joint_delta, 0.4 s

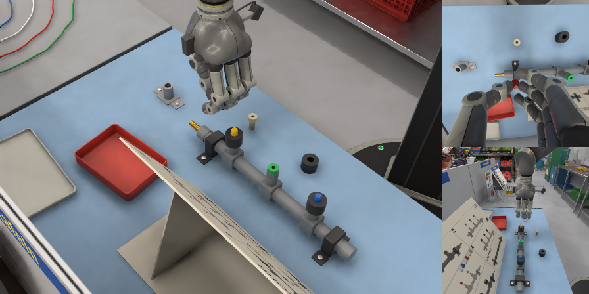R joints 59 50 21 76 -32 68 -119, 530 -458 141, 4 7 -100, 44 89 8, 8, tips 0 -16 175, 30 9 176, 0 15 178, -30 8 177. Torso joints 857. Camera 1212 -143 865, -60 -27 -76, -44 90 3

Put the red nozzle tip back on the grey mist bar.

R436468530560489481512492t500504498i500501500m500494498r500500500
